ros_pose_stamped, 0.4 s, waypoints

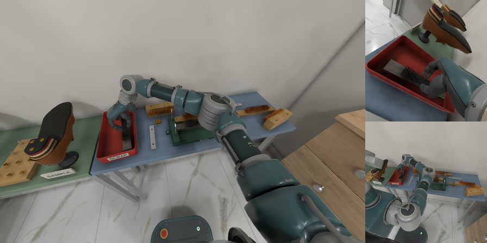R 528 228 851, 0 -1 -100, -20 98 -1, 23, tips 14 28 124, 24 66 125, 6 67 125, -10 43 56, -22 42 51. Base. Camera 133 -9 1299, 66 -7 -75, -11 -99 0
pose: {position: {x: 0.5276, y: 0.2283, z: 0.8512}, orientation: {x: 0.101, y: -0.995, z: 0.007, w: 0.001}}
gripper: {position: 0.0231}
thumb: {thumb_x: 0.0140, thumb_y: 0.0283, thumb_z: 0.1241}
index: {index_x: 0.0243, index_y: 0.0660, index_z: 0.1253}
middle: {middle_x: 0.0064, middle_y: 0.0669, middle_z: 0.1251}
ring: {ring_x: -0.0100, ring_y: 0.0429, ring_z: 0.0556}
little: {little_x: -0.0217, little_y: 0.0415, little_z: 0.0513}
base: {forward: 0.0000, left: 0.0000, turn_left: 0.000}

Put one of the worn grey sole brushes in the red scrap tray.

pose: {position: {x: 0.5276, y: 0.2279, z: 0.8468}, orientation: {x: 0.101, y: -0.995, z: 0.007, w: 0.002}}
gripper: {position: 0.0082}
thumb: {thumb_x: 0.0149, thumb_y: 0.0403, thumb_z: 0.1211}
index: {index_x: 0.0233, index_y: 0.0600, index_z: 0.1243}
middle: {middle_x: 0.0064, middle_y: 0.0609, middle_z: 0.1231}
ring: {ring_x: -0.0102, ring_y: 0.0424, ring_z: 0.0558}
little: {little_x: -0.0211, little_y: 0.0406, little_z: 0.0522}
